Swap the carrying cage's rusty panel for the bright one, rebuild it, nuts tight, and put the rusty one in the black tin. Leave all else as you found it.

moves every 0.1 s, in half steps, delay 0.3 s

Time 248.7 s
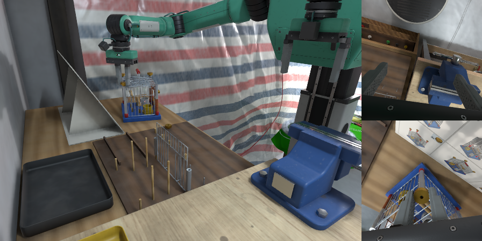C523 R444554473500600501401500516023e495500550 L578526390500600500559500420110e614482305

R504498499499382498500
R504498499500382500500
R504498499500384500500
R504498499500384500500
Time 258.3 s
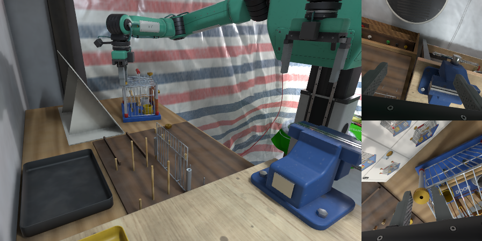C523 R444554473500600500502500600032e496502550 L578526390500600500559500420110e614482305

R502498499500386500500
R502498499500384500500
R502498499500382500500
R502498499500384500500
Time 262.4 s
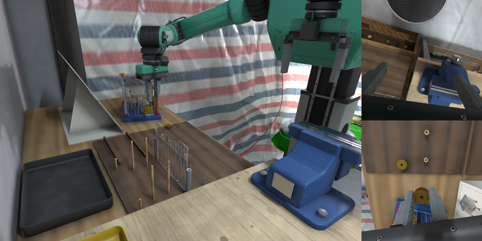C523 R477565450500600501419500441023e493508542 L578526390500600500559500420110e614482305

R548566468500598500500
R531556480500578500500
R518544490500556500500
R508530497498530501500
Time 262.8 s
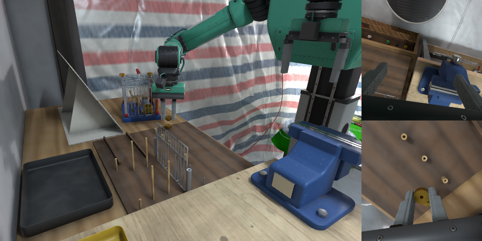C523 R491579440500600500401500514023e496522534 L578526390500600500559500420110e614482305

R504522501500512500500
R501510502
R502502499500500500500
hold
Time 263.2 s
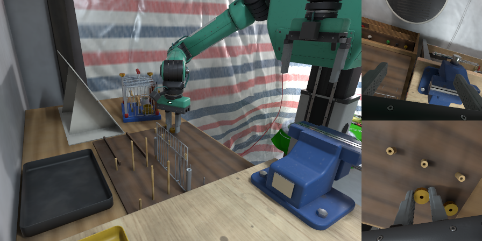C523 R494589438500600500412500548023e500530531 L578526390500600500559500420110e614482305

hold
R503498501500500500511
hold
hold
hold
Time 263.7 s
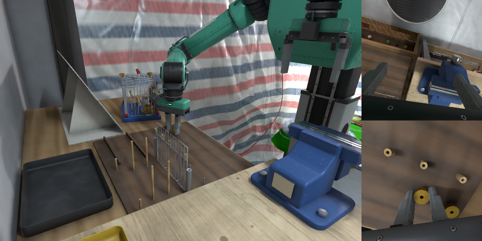C523 R494590438500600500413500548023e500531531 L578526390500600500559500420110e614482305

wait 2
R501472502500518500500
R498444505500538500500
R491420512500556500500
R486408520500572500500
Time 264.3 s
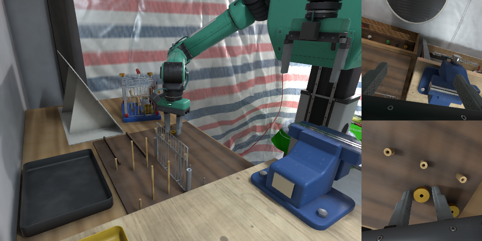C523 R494590438500600500413500549034e500531531 L578526390500600500559500420110e614482305

R475406532500582500500
R467410544500588500503
R458420555502590499500
R450430564502588499500
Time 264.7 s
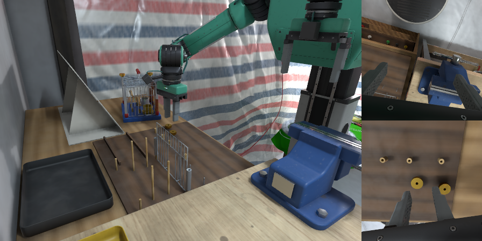C523 R492574441500600500439500579034e499528533 L578526390500600500559500420110e614482305

R444442571502584499500
R442450576502582499500
R441460578500578500500
R437466580500576500500
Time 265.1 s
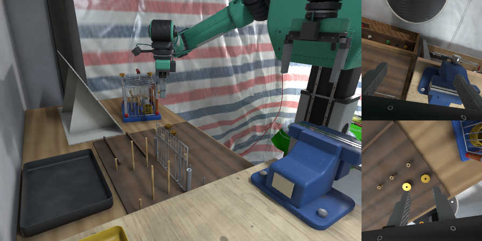C523 R483557452500600500501500600037e499520542 L578526390500600500559500420110e614482305

R437470581502572499500
R436472582503570501500
R437474580501570502500
R437474580500572500500
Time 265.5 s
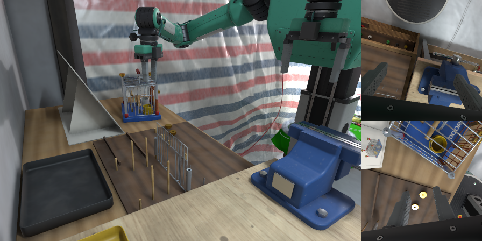C523 R469547469500600500558500581037e502510555 L578526390500600500559500420110e614482305

R436472582500572500500
R436472582503570501500
R436476582503574501500
R439482579501576502500
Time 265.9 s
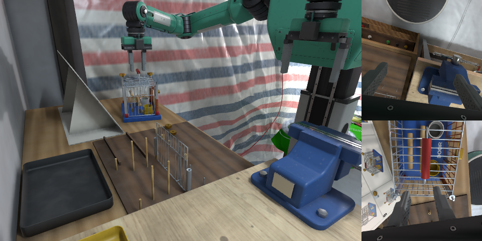C523 R454542487500600500592500539037e506500564 L578526390500600500559500420110e614482305

R443492573501576502500
R450504564501574502500
R468520543500560500500
R488526521500540500500
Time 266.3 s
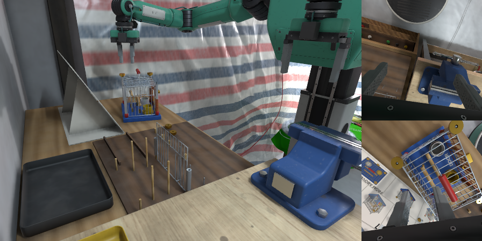C523 R440537505500600500599500484037e508493568 L578526390500600500559500420110e614482305

R498516507503520501500
R503502501503506501500
hold
hold
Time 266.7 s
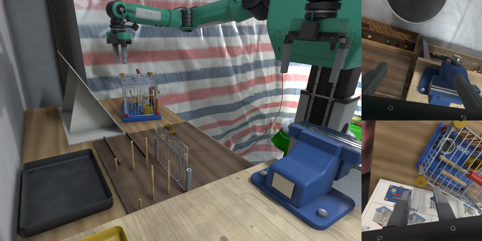C523 R432541515501600500582499442037e508493568 L578526390500600500559500420110e614482304

hold
hold
hold
R506498500
hold
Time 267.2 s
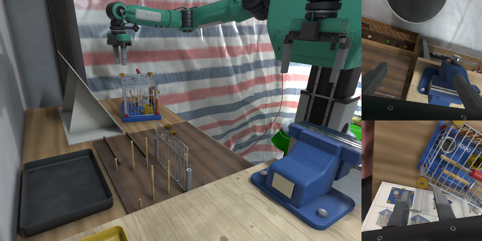C523 R432542516500600501580500440037e508494568 L578526390500600500559500420110e614482305

hold
hold
R502514499
R504530499498502501500
R504538501
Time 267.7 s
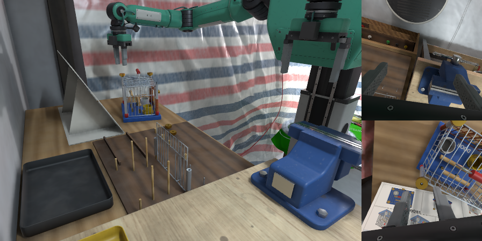C523 R432542516500600501580500440037e509493569 L578526390500600500559500420110e614482305

R503538503500502500500
R504534501501502502500
R504528499501502502500
R502514499
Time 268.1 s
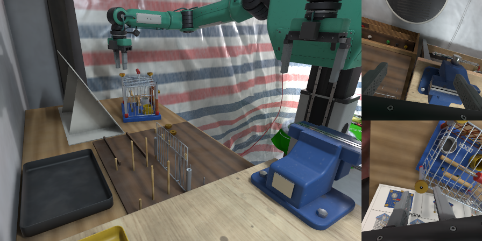C523 R432548516500600500580500439037e509494569 L578526390500600500559500420110e614482304

hold
R504496501
hold
R504496501500492500480
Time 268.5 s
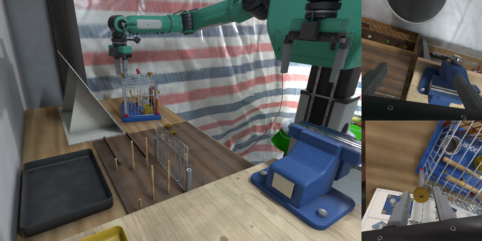C523 R432554516500600500579500438037e509496568 L578526390500600500559500420110e614482305

R502498499500450500500
R502498499500406500500
R503498501500388500500
R503498501500384500500
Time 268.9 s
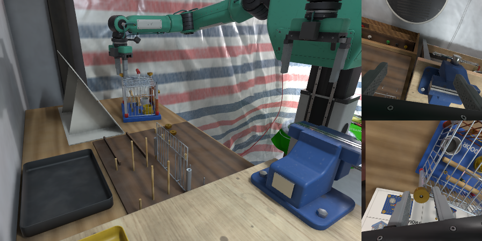C523 R432554516500600500580500440025e509496569 L578526390500600500559500420110e614482304

R503498501501382502500
R503498501501380502490
R503498501501380502500
R500498500501382502500
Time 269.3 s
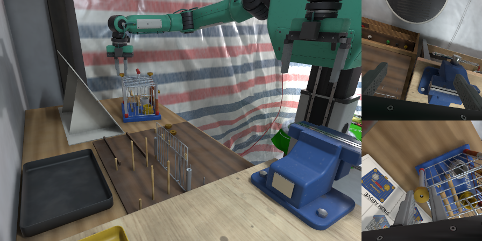C523 R432554516500600500599500514024e509495569 L578526390500600500559500420110e614482305

R500498500501382502500
R502498499501380502500
R502498499501382502500
R502498499500384500500
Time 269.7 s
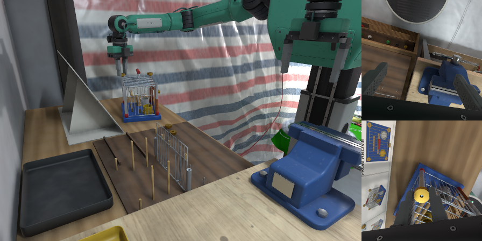C523 R432554516500600500551500586023e509493569 L578526390500600500559500420110e614482305

R502498499500382500500
R502498499501382502500
R502498499501382502500
R502498499500384500500
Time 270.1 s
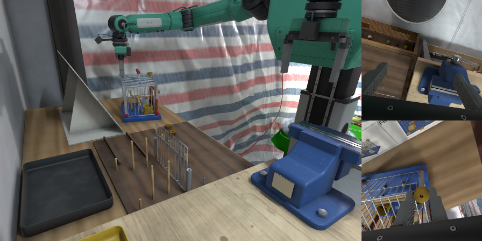C523 R432554516500600500464500593023e509493569 L578526390500600500559500420110e614482305

R504498499500380500500
R503498497500382500500
R503498497500382500500
R504498499500382500500
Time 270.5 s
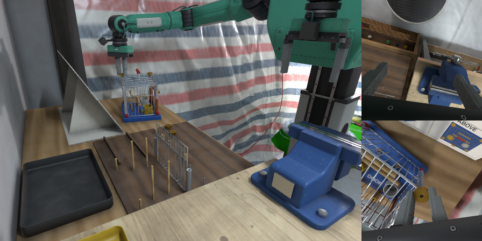C523 R432554516500600500405500531023e509492569 L578526390500600500559500420110e614482305

R506498498500382500500
R506498498500380500500
R506498498500380500500
R506498498500380500500
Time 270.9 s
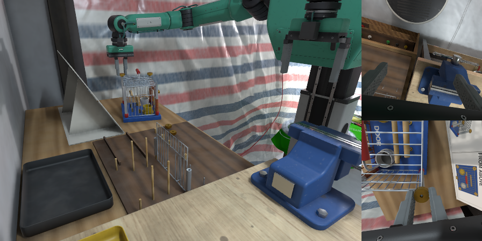C523 R432554516500600500416500446023e508491569 L578526390500600500559500420110e614482304

R506498500500380500500
R506498500500390500500
R506498500500432500500
R506498500500478500500
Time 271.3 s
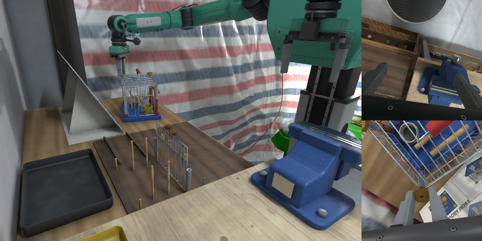C523 R432554516500600500491500400023e508491569 L578526390500600500559500420110e614482304

hold
hold
R504496499500500500500
hold
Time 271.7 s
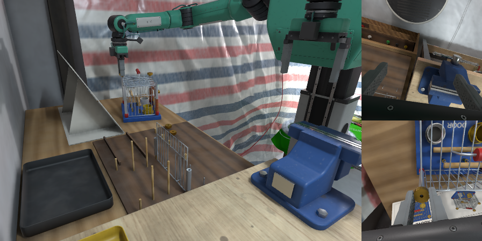C523 R432554516500600500543500409023e508490569 L578526390500600500559500420110e614482304

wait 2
R504498501500550500510
R504498501500600500509
R504498501500620500500
R504498499500620500500
R504498499500618500500
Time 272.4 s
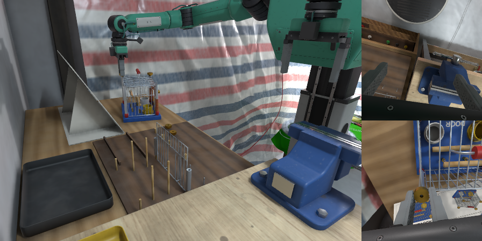C523 R432554516500600500530500405027e508490569 L578526390500600500559500420110e614482304

R503498501500616500500
R503496501498618501500
R504496501499620503500
R504496501500620500500
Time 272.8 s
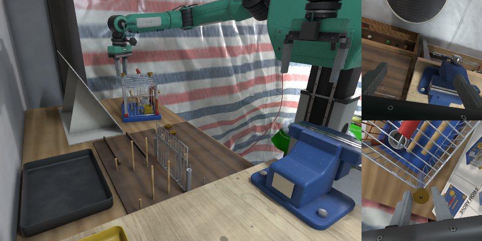C523 R432554516500600500444500417032e508491569 L578526390500600500559500420110e614482305

R504498499500618500500
R502498499500618500500
R502498499500616500500
R503496501500618500500
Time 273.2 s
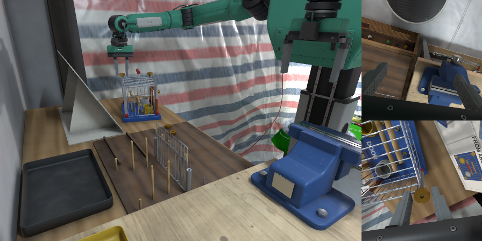C523 R432554516500600500400500493032e509491569 L578526390500600500559500420110e614482304

R504496501500620500500
R504496501500620500500
R504498499500616500500
R502498499500618500500
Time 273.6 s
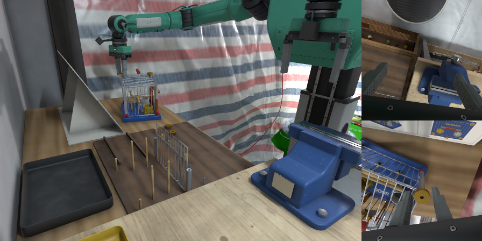C523 R432554516500600500432500573032e509491569 L578526390500600500559500420110e614482304

R502496499500620500500
R504496501500618500500
R504498501500618500500
R504498501500618500500
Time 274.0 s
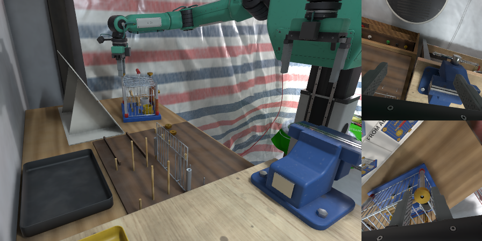C523 R432554516500600500515500599032e509492569 L578526390500600500559500420110e614482304

R504498499500618500500
R502496499500618500500
R502496499500618500500
R504498501500618500500e498518494
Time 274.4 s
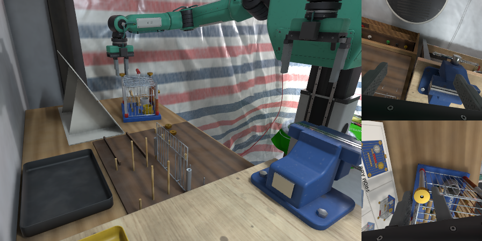C523 R432554516500600500587500550032e509492569 L578526390500600500559500420110e614482304

R504498501500610500500
R504498501500568500500
R502496499500524500500
hold
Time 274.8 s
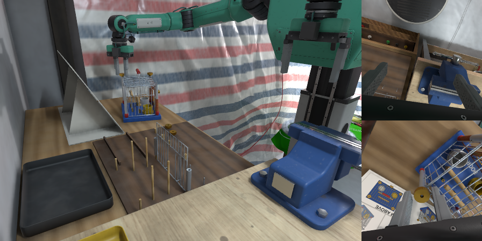C523 R432554516500600500593500463032e509494569 L578526390500600500559500420110e614482304

hold
R504496501500450500485
R504496501500400500500
R504496499501384502500
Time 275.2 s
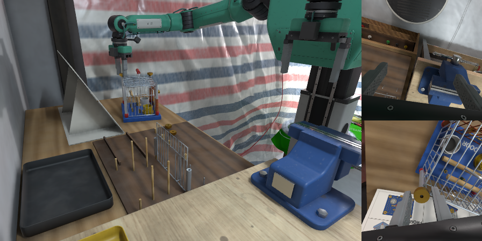C523 R432554516500600500578500437032e509494569 L578526390500600500559500420110e614482305

R504496499501382502500
R502496499500382500500
R502496499500382500490
R502496499500380500500
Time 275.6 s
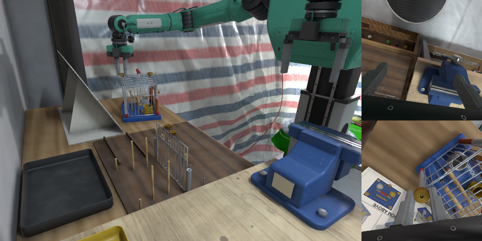C523 R432554516500600500600500491024e509493569 L578526390500600500559500420110e614482304

R502496499501382502500
R502496499501382502500
R502496499500384500500
R504496501500382500500
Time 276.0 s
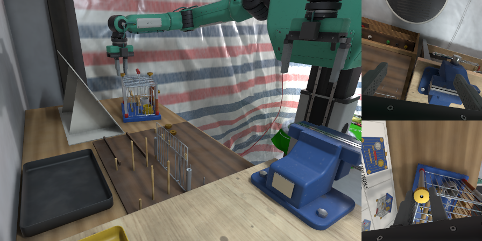C523 R432554516500600500569500572024e509493569 L578526390500600500559500420110e614482304

R504496501501382502500
R504496499501380502500
R504496499500382500500
R504496499500382500500
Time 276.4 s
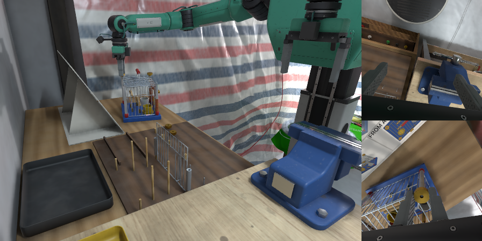C523 R432554516500600500487500599024e509492569 L578526390500600500559500420110e614482304

R504496499501382502500
R504496499501382502500
R504496499500380500500
R504496499500382500500
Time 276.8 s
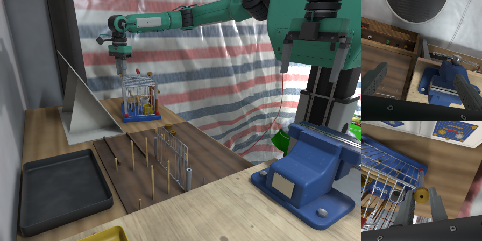C523 R432554516500600500414500551024e509491569 L578526390500600500559500420110e614482304

R504496499500382500500
R504496499500382500500
R506496500501380502500
R506496500501382502500
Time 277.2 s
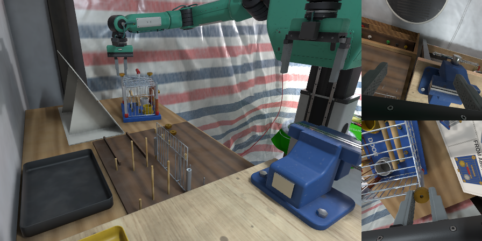C523 R432554516500600500406500465024e508491569 L578526390500600500559500420110e614482304

R504498499500382500500
R504496499500382500500
R504496499500388500500
R504496501502430499500
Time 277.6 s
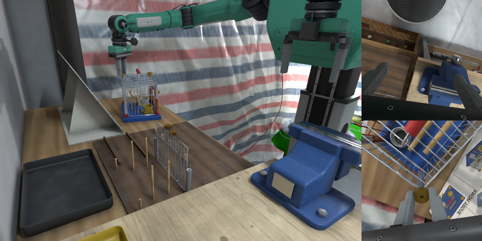C523 R432554516499600500469500405024e509490569 L578526390500600500559500420110e614482304

R504498501500474500500
hold
hold
R504498501500550500510
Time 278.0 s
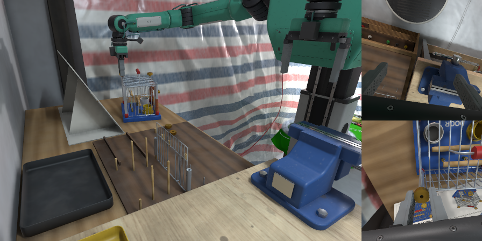C523 R432554516500600500541500409024e508490569 L578526390500600500559500420110e614482304

R504498499500600500508
R504496499500618500500
R504496499500620500500
R503498501500618500500
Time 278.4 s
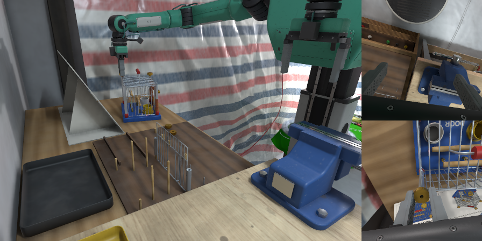C523 R432554516500600500529500404030e508490569 L578526390500600500559500420110e614482304

R503498501500618500500
R502496499500620500500
R504496499498620501500
R504498499498618501500
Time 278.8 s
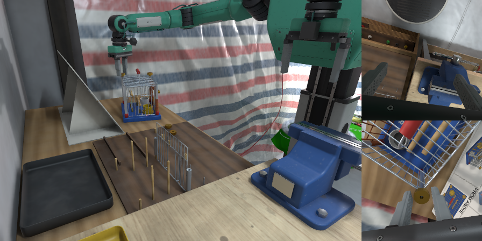C523 R432554516500600500444500417032e508490569 L578526390500600500559500420110e614482304

R504498501500616500500
R503498501500618500500
R502496499500620500500
R504496499500620500500
